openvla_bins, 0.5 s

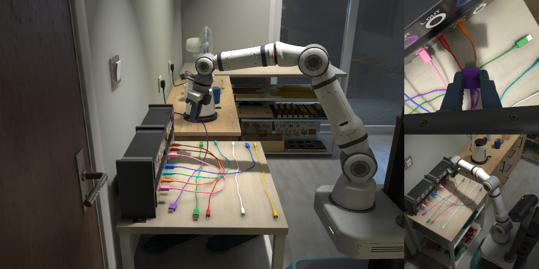R -31 -64 1416, -21 86 47, 51 -31 80, 20. Base. Camera 624, -1 -93 -36

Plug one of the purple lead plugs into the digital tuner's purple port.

89 146 101 130 62 103 0 128 128 128
